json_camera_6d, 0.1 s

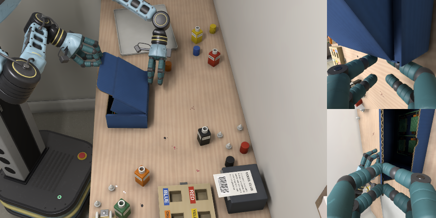R -222 -172 1307, 80 40 45, -60 50 62, 0, tips 19 -3 129, 19 7 129, -19 7 129, -19 -3 129. L -30 -106 1424, -10 99 4, 9 -3 100, 12, tips 19 14 131, 19 -14 131, -19 -14 131, -19 15 131. Base. Camera 1903, 0 -64 -77
{"right": {"position": [-0.222, -0.172, 1.307], "rotation": [-0.020, 0.766, -0.643, -0.604, 0.503, 0.618], "gripper": 0.000, "thumb": [0.019, -0.003, 0.129], "index": [0.019, 0.007, 0.129], "middle": [-0.019, 0.007, 0.129], "ring": [-0.019, -0.003, 0.129]}, "left": {"position": [-0.030, -0.106, 1.424], "rotation": [-0.991, -0.104, 0.084, 0.088, -0.030, 0.996], "gripper": 0.012, "thumb": [0.019, 0.014, 0.131], "index": [0.019, -0.014, 0.131], "middle": [-0.019, -0.014, 0.131], "ring": [-0.019, 0.015, 0.131]}, "base": [0.000, 0.000, 0.000]}

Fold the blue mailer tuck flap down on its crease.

{"right": {"position": [-0.219, -0.165, 1.315], "rotation": [-0.019, 0.768, -0.641, -0.489, 0.552, 0.676], "gripper": 0.000, "thumb": [0.019, -0.001, 0.128], "index": [0.019, 0.004, 0.128], "middle": [-0.019, 0.003, 0.128], "ring": [-0.019, 0.001, 0.127]}, "left": {"position": [-0.032, -0.105, 1.424], "rotation": [-0.991, -0.108, 0.084, 0.088, -0.030, 0.996], "gripper": 0.013, "thumb": [0.019, 0.014, 0.132], "index": [0.019, -0.015, 0.131], "middle": [-0.019, -0.015, 0.131], "ring": [-0.019, 0.014, 0.131]}, "base": [0.000, 0.000, 0.000]}
